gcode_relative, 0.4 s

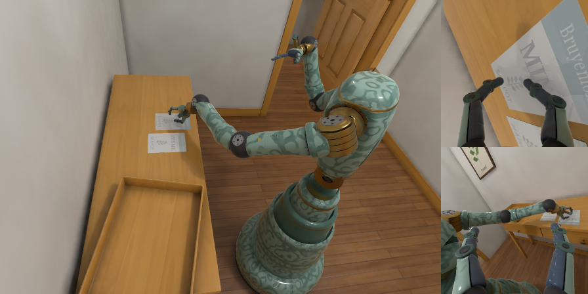R 343 -107 286, 11 99 -7, 92 -13 -36, 83, tips 0 -50 96, 0 49 97. L 626 182 20, 68 10 -73, -72 -11 -69, 23, tips 0 16 96, 0 -18 97. Camera 34 823 779, 33 -61 -72, -80 -58 12

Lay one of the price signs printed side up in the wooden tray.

T2 G91 G1 X-41.3 Y-40.8 Z-0.1 A-0.3 B0.7 C-0.1 S27.8
T2 M100 (thumb) 0.0 1.0 0.3
